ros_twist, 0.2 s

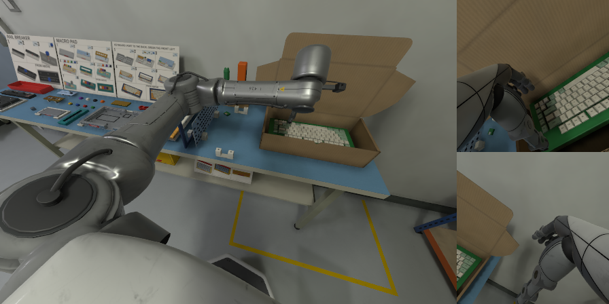R 727 -332 407, 17 4 -98, 96 20 17, 104, tips 9 -10 133, 25 112 135, 6 113 135, -11 113 131. L 694 44 153, 9 1 -100, -98 -19 -9, 93, tips 10 5 134, 24 -103 135, 6 -105 135, -12 -105 131. Base. Camera 127 34 480, 60 30 -74, 45 -89 0

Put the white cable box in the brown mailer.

right_twist: {linear: {x: 0.000, y: 0.000, z: 0.000}, angular: {x: 0.00, y: 0.00, z: 0.00}}
right_gripper: {position: 0.104}
right_thumb: {thumb_x: 0.000, thumb_y: 0.000, thumb_z: 0.000}
right_index: {index_x: 0.000, index_y: 0.000, index_z: 0.000}
right_middle: {middle_x: 0.000, middle_y: 0.000, middle_z: 0.000}
right_ring: {ring_x: 0.000, ring_y: 0.000, ring_z: 0.000}
left_twist: {linear: {x: -0.009, y: 0.227, z: 0.043}, angular: {x: 0.00, y: -0.01, z: -0.04}}
left_gripper: {position: 0.074}
left_thumb: {thumb_x: 0.002, thumb_y: -0.088, thumb_z: 0.012}
left_index: {index_x: 0.000, index_y: 0.054, index_z: 0.005}
left_middle: {middle_x: 0.000, middle_y: 0.023, middle_z: 0.000}
left_ring: {ring_x: 0.000, ring_y: 0.000, ring_z: 0.000}
cmd_vel: {linear: {x: 0.000, y: 0.000}, angular: {z: 0.00}}
